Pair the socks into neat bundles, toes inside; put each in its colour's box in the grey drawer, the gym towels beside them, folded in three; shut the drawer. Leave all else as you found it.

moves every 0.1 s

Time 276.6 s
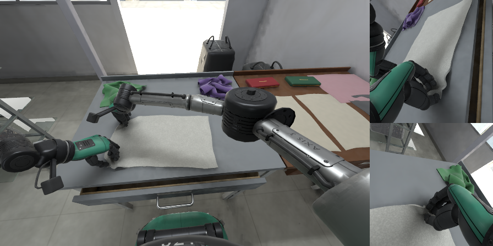C551 R434612342497600502427497568007t514534624i521558625m504554625r487553621l473558609e533552299 L435613298502600502431503428016t515472625i521440625m504442625r487447622l472440610e371536216 E495542

Rt501505500i500495500m500495500r500495500l500495500 Lt500494500i500505500m500505500r500505500l500506500
Rt501505500i500495500m500495500r500496500l500495500 Lt500494500i500505500m500505500r500505500l500506500
Rt500506500i500495500m501495500l500495500 L499502500t500493500i500506500m500506500l500506500
Ri500494499l500495500 Lt500492499i500507499m500506499l501505500
Rt500503499i500494498 Lt501497499i500508498m500507499
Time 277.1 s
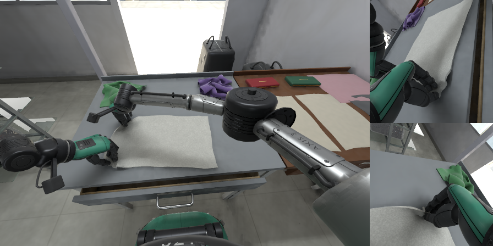C551 R434612342497600502427497568000t515536626i521552626m504550626r487547622l473551609e533552299 L435613298502600503431503428006t514468626i521446626m504447626r487453622l472449610e371536217 E495542

R501504500t501513496i500494498m500495498 L499503500t501491498i500505498m500503498
Rt502521492i499490496m500493496 Lt502483495i499508497m501505497
Rt502528489i499487494m501492495 Lt503475492i499510496m501506497
Rm501492496 Lt503473490i499512495m501507496
hold
Ri498487495 Lm501508496
Li498512495
R501502501 L499501500
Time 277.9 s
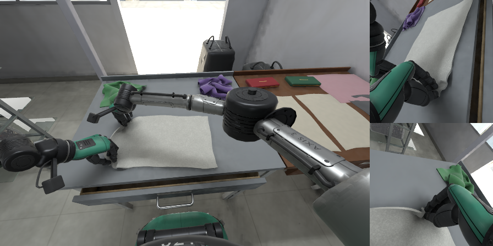C551 R434612342497600502427497568000t516537625i523551626m504549626r487547622l473549609e533552299 L435613298502600503431503428002t515465625i522449626m504448626r487452622l473451610e371536217 E495542

R501499501500500501500 L500498500499499501500
R502493501500500502500 L501492500498500502500
R504486501500500503500 L503485501496500503500
R507480500499500505500 L506480501495500504500
R511476501499501506500 L511477501494500505500
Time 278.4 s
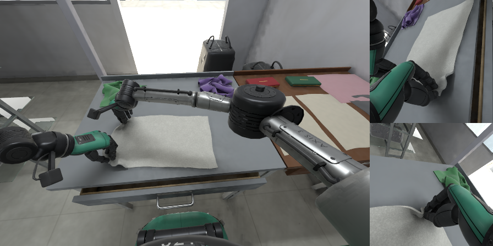C551 R436606342493600501427494568000t516538625i523551626m503549626r487547622l473549609e538551300 L436607298498600498431497427002t514465625i522449626m505449626r487452622l473451610e371535218 E495542

R514475501499500506500 L514475502493501506500
R518478501499500506500 L518477502493501506500
R521481501499500506500 L521480501494501506500
R524483501499500506500e533496503 L524483501495501506500
R526485500499500506500e534496501 L526485501496501505500
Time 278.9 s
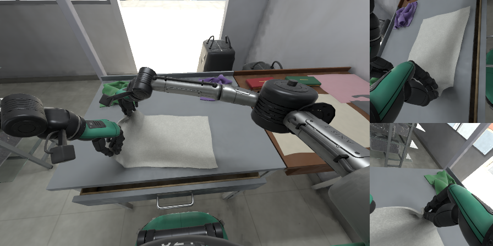C551 R445595342481598500429486569000t516538625i523551626m503549626r487547622l473549609e554549303 L446596298487598487431481430002t515465625i522449626m505449625r487452622l473451610e372533233 E495542

R527488501499500506500 L527488501496501505500
R527490501499500506500 L528490501497501506500
R528494501499500505500 L529494501498500506500e515490541
R529497501499500505500 L530497501500501506500e518489540
R530501501499500506500 L530500500502501506500
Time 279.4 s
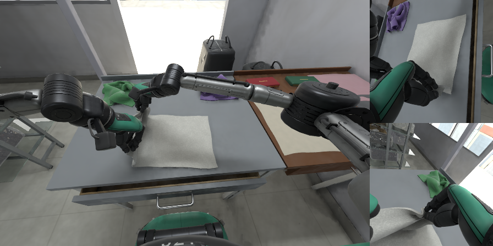C551 R459590343471596499431479569000t516538625i523551626m503549626r487547622l473549609e572550300 L460591299477596483433471432001t515465625i522449626m505449625r487452622l473451610e379528254 E495542

R530503501499499506500 L530503500503501506500
R529506500499499506500 L529506499503501506500
R528507501499500506500 L529507500504501506500
R527512500499500506500e526504487 L527511500505501506500
R524516500499500505500 L524516499506501506500e530500529
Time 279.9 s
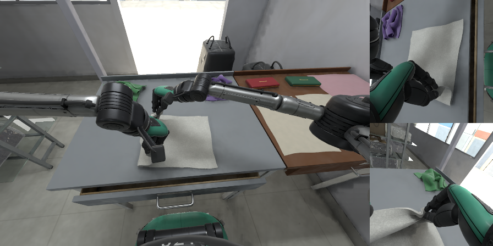C551 R474594343460592498433472569000t516538625i523551626m503549626r487547622l473549609e588553293 L475595299465593489435468431001t515465625i522449625m505449625r487452622l473451610e393527274 E495542

R520520500499500504500 L520520499506500505500e527503524
R516521501500500504500 L516521499506500503500e525506519
R511522500 L511522499505500502500
R506519500 L506519500
R502514500 L503513500502500500500
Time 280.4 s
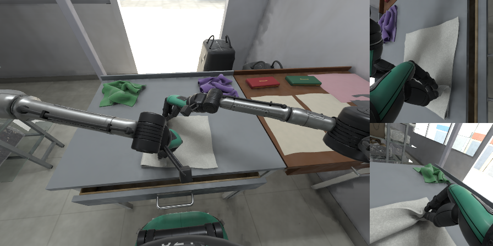C551 R482604343455589498435469569000t516538625i523551626m503549626r487547622l473549609e593556289 L482605299460591497437470428001t515465625i522449625m505449625r487452622l473451610e404530283 E495542

R501509500 L501508499
L500504499
R500501499
L500500500
hold
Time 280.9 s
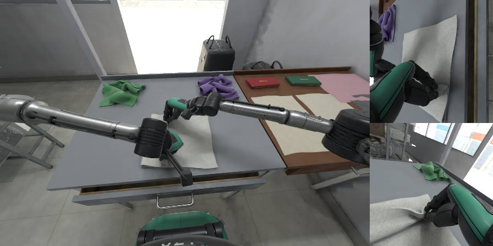C551 R482607343456590498435469569000t516538625i523551626m503549626r487547622l473549609e593557288 L483608299460592498437471428001t515465625i522449625m505449625r487452622l473451610e405531283 E495542

hold
hold
R500499500501498500500 L500499500499503500500
R500499500502495500500 L500499500498506500500
R500499500504491500500 L499499500496508500500
R499499500506488501500 L499498500495511500500
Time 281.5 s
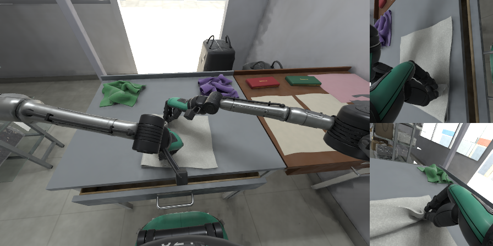C551 R482606343456590498428466561000t516539625i523551626m503549626r487547622l473549609e593555289 L483607299460591498431468436001t515465625i522449625m505449625r487452622l473451610e404531282 E495542

R499499500507486501500 L499498500494514499500
R499498500508485500500 L499498500493516499500
R499498500508483500500 L499498500492517500500
R499498500508483501500 L500498499492517500500e498495498
R500499500509483501500 L499498500493517499500
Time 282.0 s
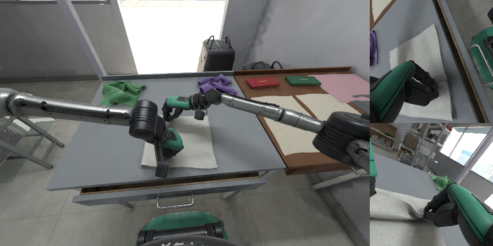C551 R482606343456590498415459533000t516539625i523551626m503549626r487547622l473549609e590560289 L482607299460592498415462464001t516465625i522449626m505449625r487453622l473451610e401530280 E495542

R499498499509483501500 L499498500493517499500
R499499499508483501500 L499499500492517500500
R499499500508483501500e488505504 L499500500492517500500
R499500500509483501500 L499500500492517500500
R499500500509484501500 L499500500492517500500t501475490
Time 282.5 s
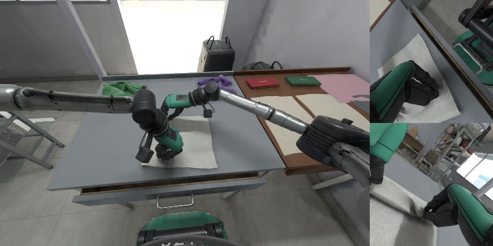C551 R481606343455589498411455498000t516539625i523551626m503549626r487547622l473549609e584565290 L482607299460592498408460498001t517465625i522449626m505450625r487453622l473451610e401530281 E495542

R499500499508484500500 L499500499493516500500
R499500500508483500500 L499500499493516499500
R499500500508483500500 L499500500492517500500e509502506
R499500500508484501500 L499500500492517500500
R499500500508484501500 L499500500493517500500
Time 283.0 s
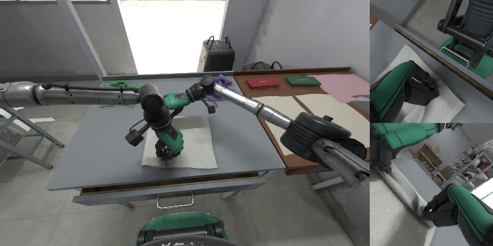C551 R481606343455589498417457465000t517539625i523552626m503548626r487547622l473549609e576566293 L481607299460592498413462532000t517464625i522449626m505450625r487454622l473451610e405532283 E495542

R499500500508484500500 L499500500493517500500
R499500500508485500500 L499500500493515500500
R500500500507488500500 L499501500494512500500
R500500500505491500500 L500500500496509500500
R499500500503494500500 L500500500498506500500
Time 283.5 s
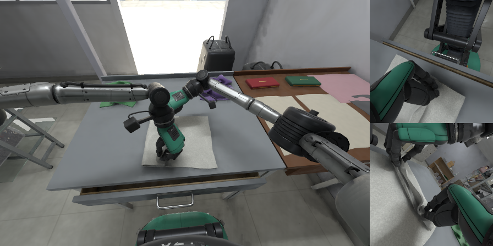C551 R480606343455589498428462442000t517539625i523552626m504548626r487547622l473549609e568564296 L481607299460592498423467554000t518464625i522448626m505450625r487453622l473451610e409535286 E495542

L500500500499503500500
hold
hold
hold
R504500501 L504500499
R507500502 L507499499
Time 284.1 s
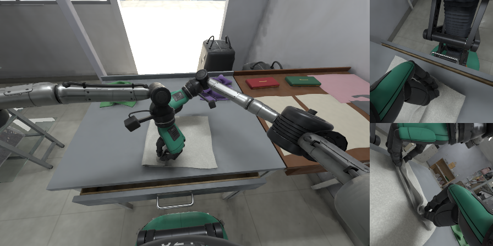C551 R481606343455589498428463441000t517539625i523552626m504548626r487547622l473549609e568564296 L481607299460592498424468556000t518464625i522448626m505450625r487453622l473451610e410536286 E495542

R509500502e506496501 L509499499
R509500502 L508499499
L505500499
R501499500 L502500499
hold
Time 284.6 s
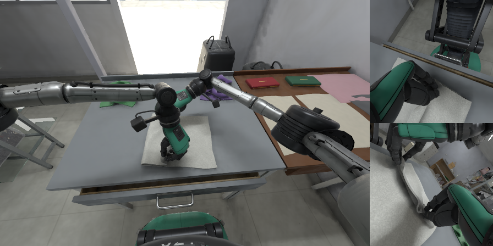C551 R484606344455589498428463441000t517540625i523552626m504548626r487547622l473549609e569563296 L485607299460592498424467556000t518464625i522448626m505450625r487453622l473451610e412536287 E495542

hold
Rt501524490 Lr500499500
Rt500515494i498494497m501499498r500505501l498505501 Lt499484494i499506497m500500499r500494501l498495500
Rt499498498i499509501m500512500r499515501l498516501 Lt498500498i499492500m499489500r499486501l497484501
Rt498486500i499516500m500518500r500518501l500521500 Lt497510499i499485500m499483500r500479500l499477501
Rt498482500i499519500m500516499r501513499 Lt497514500i500483500m500484500r500482500l501483500
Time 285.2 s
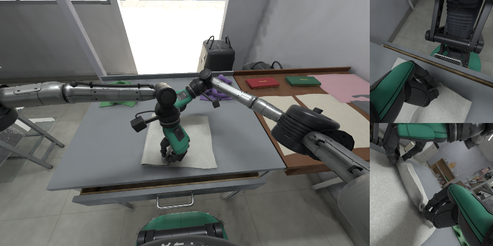C551 R484606344455589498428463441006t516538623i522559627m504558626r487560622l471562610e570563296 L485607299460592498424468556008t516464623i521442626m504441625r487441622l470437611e412536287 E495542

Ri499512499m500512500r501509499 Li500488500m500489501r501489499l502492499
Rt500494500i499504499r500506499l501504499 Lt500505500m500496500l501498499
Rt500499500 Lt500501500i500500499m500499500
Rl500501500 Li500501500
Ri500499500
hold
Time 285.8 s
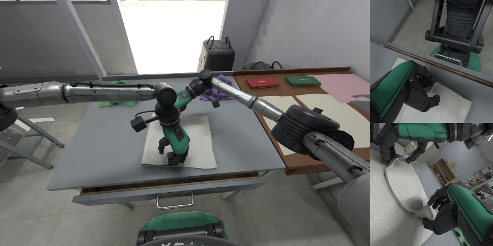C551 R484606344455589498428463441031t515524624i521570625m504570626r487570621l473572609e570563296 L485607299460592498424468556030t515476624i521431626m504431625r488430621l472428610e412536287 E495542

R502500500 L502500499
R504500501 L504500499e504497502
R506500502 L506500499
R508501503 L508500498
R509501504 L510501497
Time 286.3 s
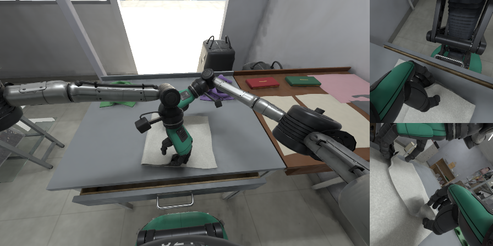C551 R487607345455589498428463441031t515524624i521569625m504570626r487570621l473572609e570563296 L488607298460592498424467556030t515476624i521431626m504431625r488430621l472428610e414535288 E495542

R510501505 L511501497
R511500505 L512500497
R511500504 L512500497
R511499504 L511499498
R511498503 L511498499
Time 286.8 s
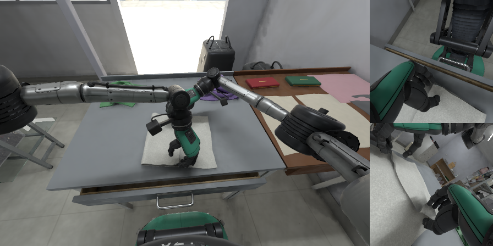C551 R492607347455589498428463441031t515524624i521569625m504570626r487570621l473572609e572562296 L494607297460592498424467556030t515476624i521431626m504431625r488430621l472428610e419536290 E495542

R510495503 L511496499
R509494502 L510494498
R508493502 L508493499
R506494501 L506493500
R504495501 L504495499
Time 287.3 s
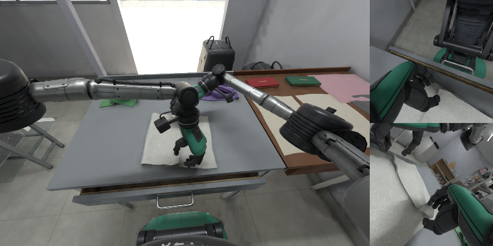C551 R497604348455589498428463441031t515524624i521569625m504570626r487570621l473572609e574561296 L498604297460592498424468556030t515476624i521431626m504431625r488430621l472428610e423536292 E495542

R503497500 L503497499
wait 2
R500500500
hold
L500500500t500502500i500497500m500497500r500498500l500497500
L504499500500501498500e502498501
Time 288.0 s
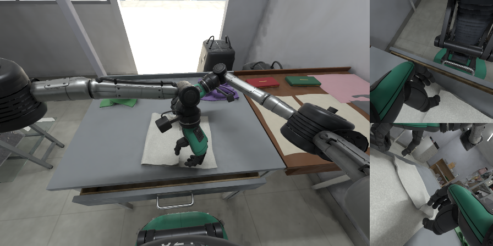C551 R497603349455589498428463441031t515524624i521569625m504570626r487570621l473572609e575561296 L499604297460592498424468556032t515477624i521430626m504429625r488429621l472427610e424536292 E495542

L509499500500502495500m500498500e502500501
L514499500499503492500e504505501
L519500499499503490500
L524500499499504488500
L526501500499505486500
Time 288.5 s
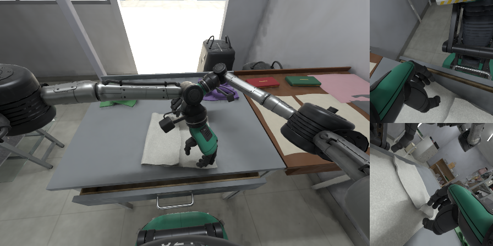C551 R497603349455589498428463441031t515524624i521569625m504570626r487570621l473572609e575561296 L509604297477597499423482561035t515478624i521428626m504428625r488428621l472426610e425538292 E495542

L527505502499506485500
L527508502499506485500
L524511502499505487500
L519512501499503490500e508515499
L513510501499502492500e506510499
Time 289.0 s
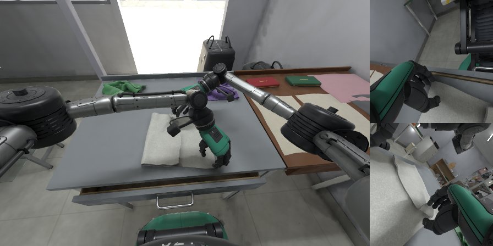C551 R497603348455589498428463441031t515524624i521569625m504570626r487570621l473572609e575561296 L522609298499600498426501568035t515478624i521428626m504428625r488428621l472426610e430548292 E495542

L509507501500502495500
L504504501500501497500
hold
hold
hold
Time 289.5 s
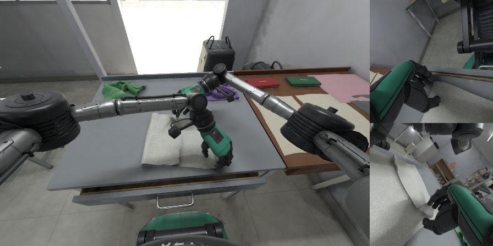C551 R497603349455589498428463441031t515524624i521569625m504570626r487570621l473572609e575561296 L524611298503600498427504569035t515478624i521428626m504428625r488428621l472426610e431551291 E495542

R498498500500499497500t500498500i500503500m500502500r500502500l500502500
R496497500500498495500
R493496500500497492500t500498500i500502500r500502500l500502500
R490495499500496489500
R487496499499495486500
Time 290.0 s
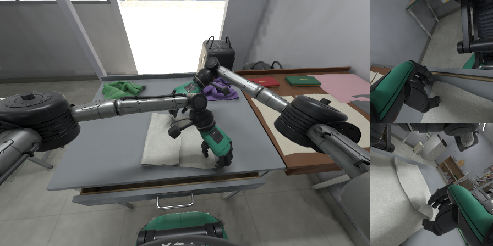C551 R494602348468595496427473437035t515522624i521572626m504572626r487572621l473574609e570557298 L524611298503600498427504569035t515478624i521428626m504428625r488428621l472426610e431550291 E495542

R486497498499495485500
R485497498500495484500
R484498497501495484500
R482499495504495486500e473484505
R481501494508495488500e482487503
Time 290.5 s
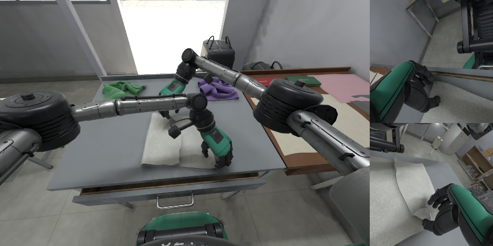C551 R487602347496600497428495430035t515522624i521572626m504572626r487572621l473574609e554550302 L524611298503600498427504569035t515478624i521428626m504428625r488428621l472426610e431551291 E495542

R481503493510494489500e487490501
R483507492510494489500
R491510497509496492500
R498511501506498495500
R502510503504500497500
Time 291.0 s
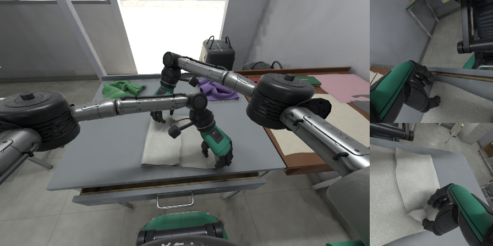C551 R482606346511599512434516426035t515522624i521572626m504572626r487572621l473574609e548547303 L524611298503600498427504569035t515478624i521428626m504428625r488428621l472426610e431550291 E495542

R503508503
R506504506
R509501510
R511500511
R511500511
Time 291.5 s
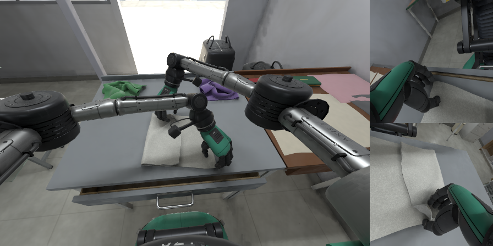C551 R486608350511599513434517427035t515522624i521572626m504572626r487572621l473574609e547547303 L524611298503600498427504569035t515478624i521428626m504428625r488428621l472426610e431550291 E495542

R511500511
R512500511
R512500510
R512500510499500501500
R512499510
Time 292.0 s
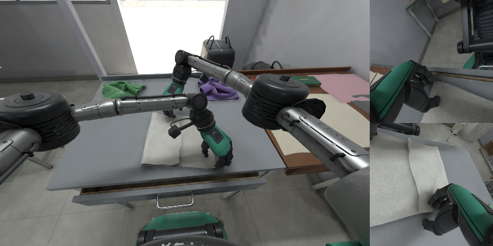C551 R493608356510599511434515427035t515522624i521572626m504572626r487572621l473574609e546547302 L524611298503600498427504569035t515478624i521428626m504428625r488428621l472426610e431550291 E495542

R513499510499500501500
R513499510
R513499508499500500500
R512498504499500501500
R512497500499500501500
